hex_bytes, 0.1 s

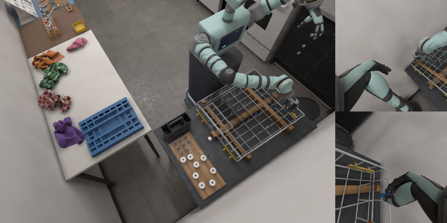R 610 1048 501, -11 94 -32, 95 1 -30, 4, tips 13 32 104, 20 49 105, 5 47 105. L 643 735 785, 0 100 0, -52 0 85, 81, tips 13 10 103, 18 -89 104, 3 -90 105. Base. Camera 2101, -9 89 44, 100 10 0

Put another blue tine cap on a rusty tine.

87387B8507EE7FE7CBFFF8008008008008008008008008007FB802800800800800000800800800800800800800800800800800800
